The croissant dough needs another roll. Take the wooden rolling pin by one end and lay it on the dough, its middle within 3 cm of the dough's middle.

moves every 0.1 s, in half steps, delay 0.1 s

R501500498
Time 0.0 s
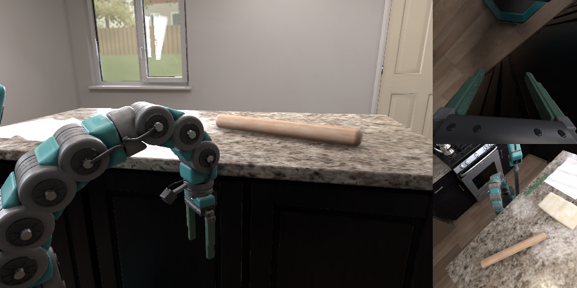C516 R489612407500600500447500585080e439538374

R500498494501496498500
R497496482503490497500
R494492469504482493500
R493486459505476491500
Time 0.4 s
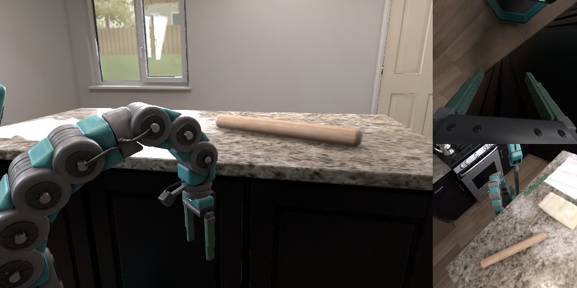C516 R489611404502600501443500582080e438538371

R491474458505474489500
R494462463505474489500
R495460472503478490500
R497470481502484492500
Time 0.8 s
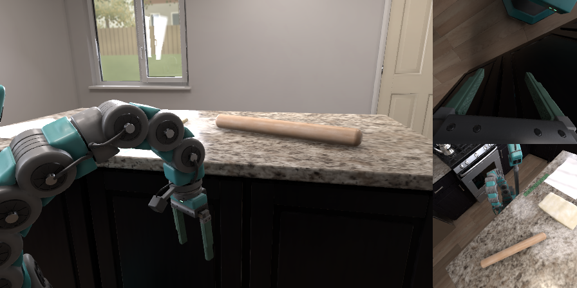C516 R487605396510599506428503569080e431538359

R501484490501490496500
R501494496
hold
R500500500
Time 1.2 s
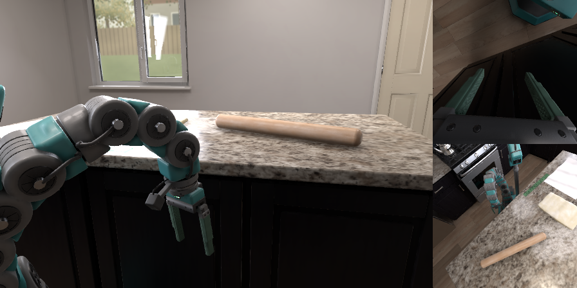C516 R487602394512599508424504564080e429538355

hold
R501496498
R501482498e500482500
R500466500e502464501
R500454500e501456502
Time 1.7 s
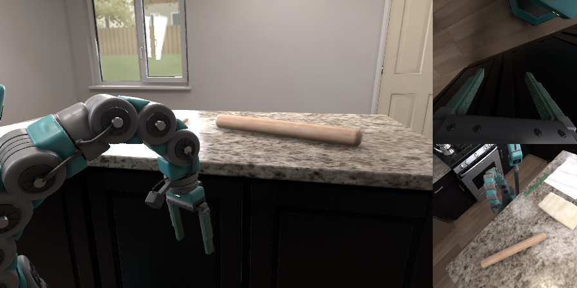C516 R487600394512599507424504564080e429536356

R500450500e501456502
R500454500e501458502
R501458498e500460500
R501462498e500460500
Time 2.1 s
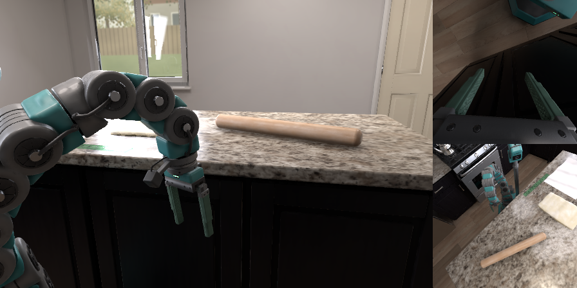C516 R486589394512599507424504564080e429526356

R500462500e500460500
R500466500e500462500
R502476499e501468498
Re501484498
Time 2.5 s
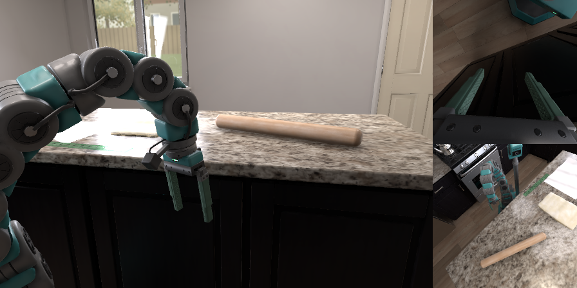C516 R486581394512599507424504565080e429518356

R500498500
hold
hold
hold
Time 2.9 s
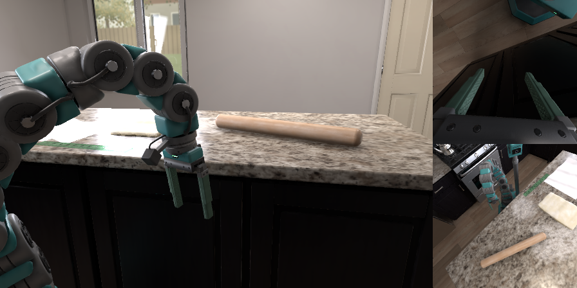C516 R487580394512599507424504565080e429516356

R486500498496494499500
R468500497493486496500
R456496494490478491500
R453490489489472489500
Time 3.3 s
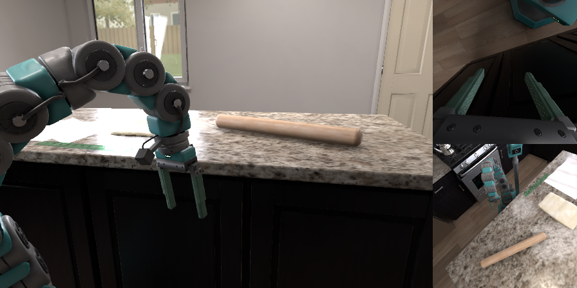C516 R482580394514599504419509558080e425516356

R460484487487470486500
R470482488490468485500
R482478489492468483500
R492472490492470483500
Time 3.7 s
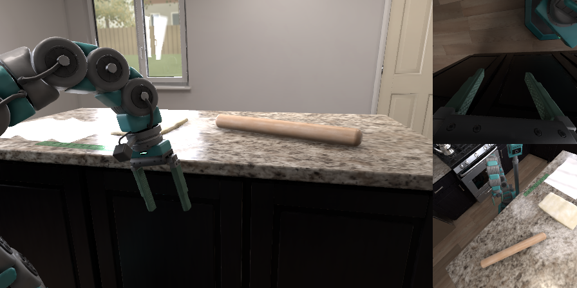C516 R473576391525597501410523537080e413516352

R502468494492470483500
R509464498495468482500
R516460502495468482500
R521456508497470482500
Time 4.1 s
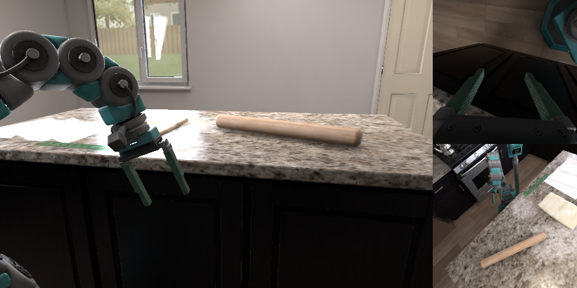C516 R474569390538592503408537513080e407517347

R525454513497470482500
R527452516497468482500
R529450522497468481500
R533448530497468481500
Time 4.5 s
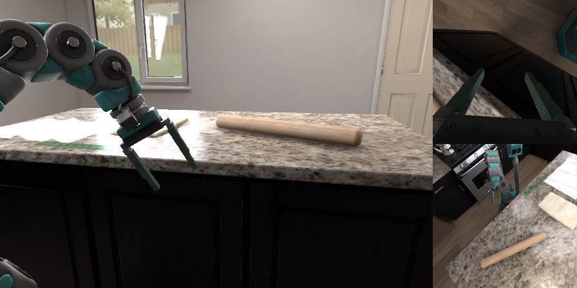C516 R479558393548587511414549490080e408516343

R536448537497468481500
R537448545497468481500
R539446554497468482500
R543446562497468482500
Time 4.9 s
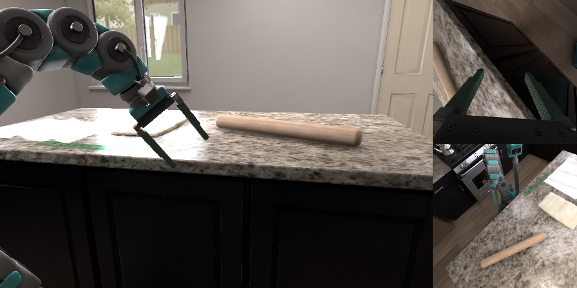C516 R487546402556580522427560468080e412515343

R546450575495470482500
R545456587495470482500
R542462597495472482500
R538472602494474484500
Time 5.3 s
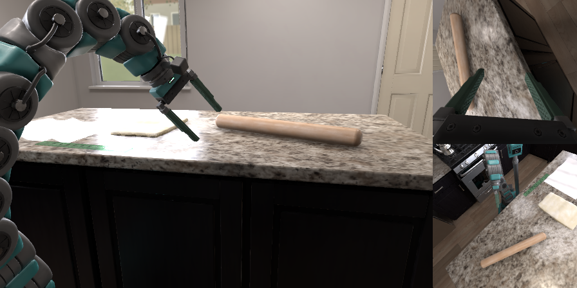C516 R496535419559574532444566450080e422512352

R535478605494478486500
R531488608495484488500
R524496608495488488500
R520500609494490490500
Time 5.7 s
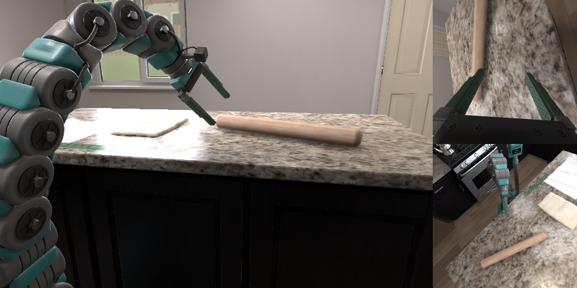C516 R504532443561570536459567438080e429510371

R516506608494494490500
R512512609496498491500
R506514605498502491500
R503516604498504491500
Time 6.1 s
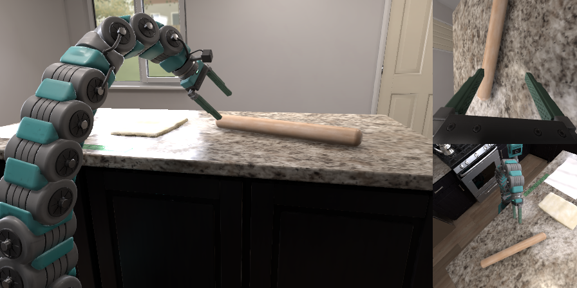C516 R507533467564568535465566434080e432512394

R499516601499508489500
R496516592501510490500
R496516569502510492500
R496508545504508495500
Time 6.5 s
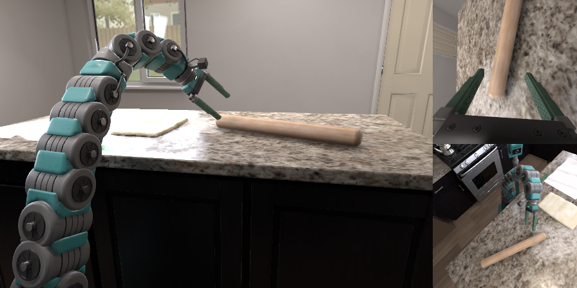C516 R506537489571564530466568435080e431517418

R497502520503504497500
hold
hold
hold
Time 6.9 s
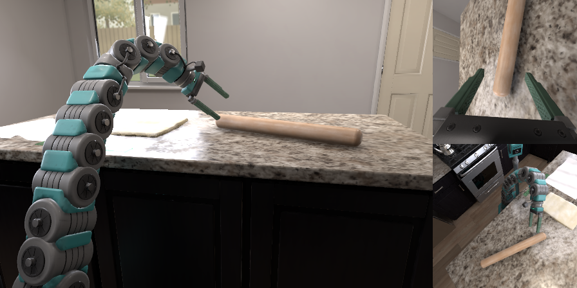C516 R506538493573563528465569437080e430520424

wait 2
R499496496
hold
R499496496
hold
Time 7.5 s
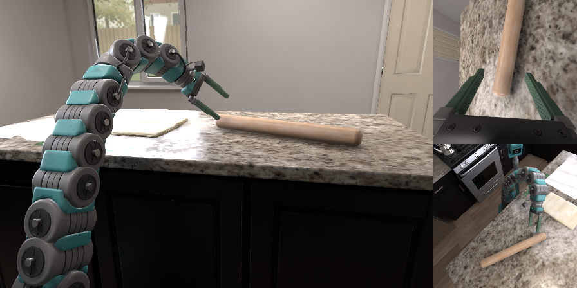C516 R506538493573563528465569437080e430520424

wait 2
R511506499503494505481
R523514500504488509500
R534522503505482514500
R540528507505476518500
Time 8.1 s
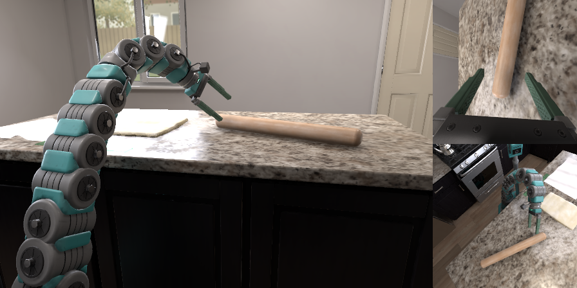C516 R508540493569565532466569436079e433520422

R538526504505478518500
R532522503505482514500
R523518506504488509500
R517518507501494504500
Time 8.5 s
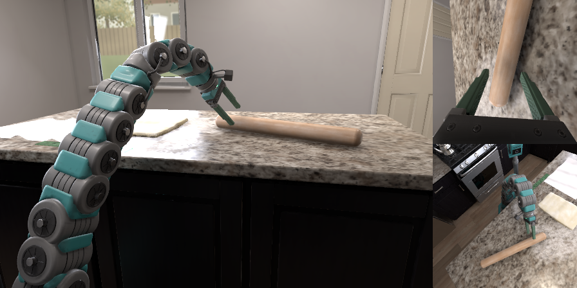C516 R517546495554571544467567433061e447521419

R512518508498498501500
R512518508498500501500
R512518508498500501500
R511516507498500501500
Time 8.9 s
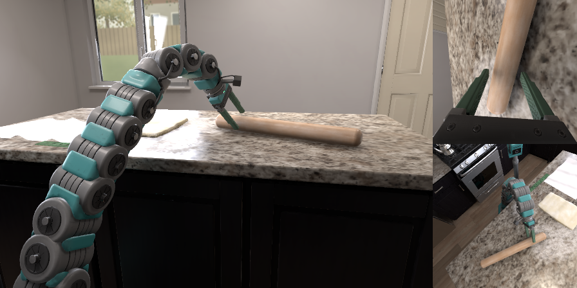C516 R520550497551573545467565432061e451524421

R505508504
hold
R502498501502500501460
R502498501502500501460
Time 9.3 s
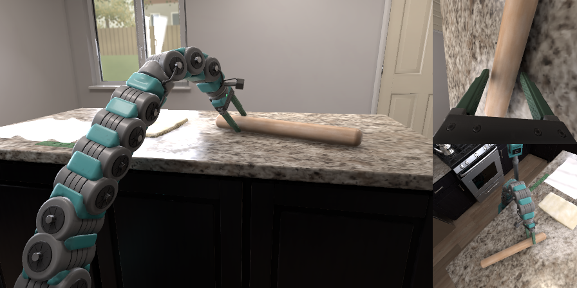C516 R522553498550574544467564431061e452525423

R500498500501500498460
hold
hold
R501498496502500501460
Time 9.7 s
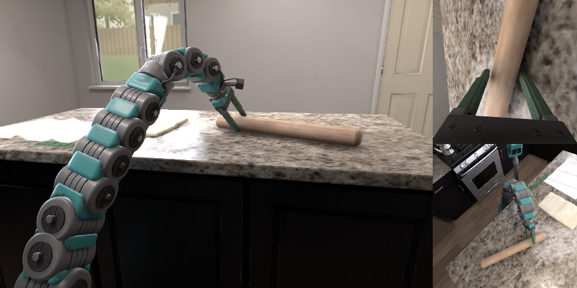C516 R522553499550574544467564430055e452526424

R501498496502500501490
R501498496500500500490
R495498488498498501490
R488498476493496502500
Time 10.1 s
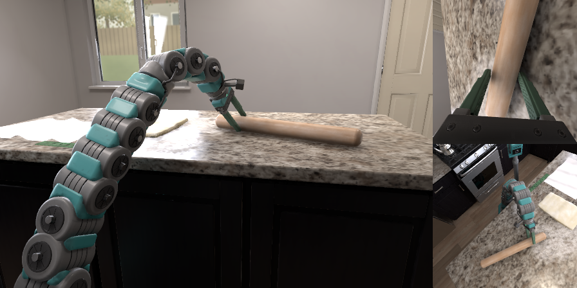C516 R522553498550574545467564431054e452526423

R478498461489494503500
R473498449484492506500
R469502440481490507500
R469510438479490509460
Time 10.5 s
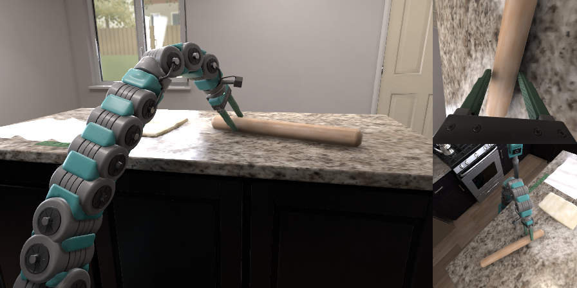C516 R518551492546578543468560426050e451523419

R473520439475490508460
R480526438473490509461
R490526447477492508500
R502520469484498506500
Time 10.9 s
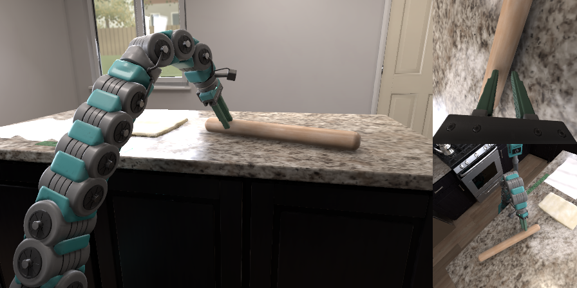C516 R509550478540584536473548417019e448519412

R501502488493500502500
hold
hold
R496488493498498493500
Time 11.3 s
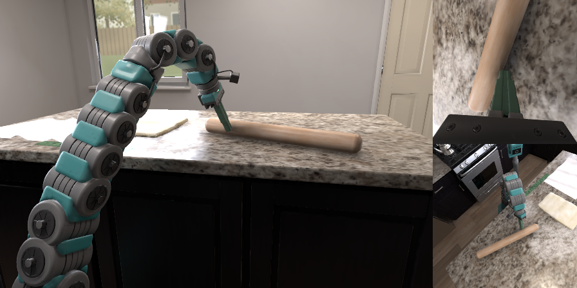C516 R510553474537588531472542414000e449519412

R492476490493498488540
R487464486489496480540
R487460488486496475540
R482460497485494473540
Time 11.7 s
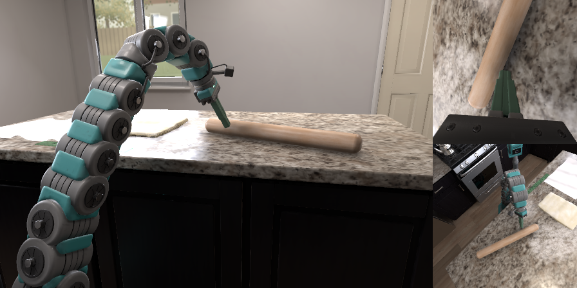C516 R508549473544585527478540411000e444517413

R479468515485494473540
R479474525483494472540
R479476525483496472540
R478476527485494471540
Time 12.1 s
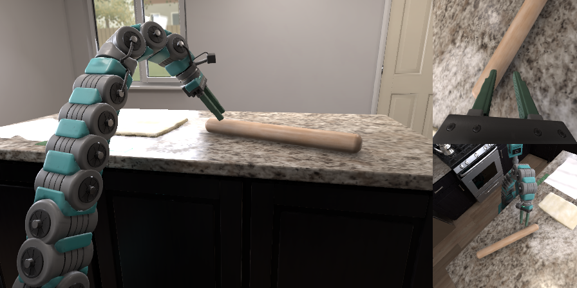C516 R504541476560577519490531406036e433517419

R478474527485494471535
R478474527485494473500
R480476528486494475500
R485482519489496480500
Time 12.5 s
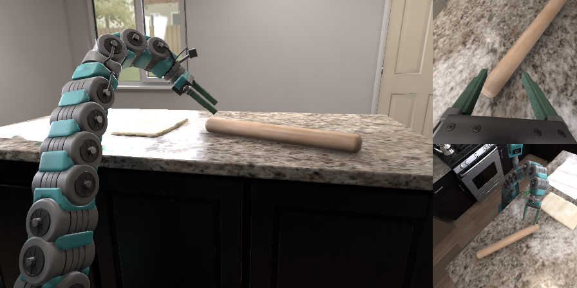C516 R499536482575565513499520402072e423520426

R489488511493498488500
R495494503497500495500
R498498499499500498500
hold
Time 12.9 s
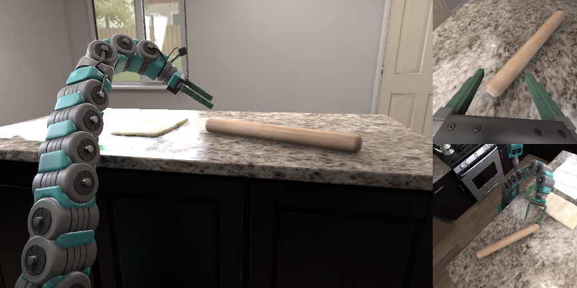C516 R497533486581558511503514401080e419522430

hold
R518506497502504499500
R536514495505510497500
R553522496507514498500
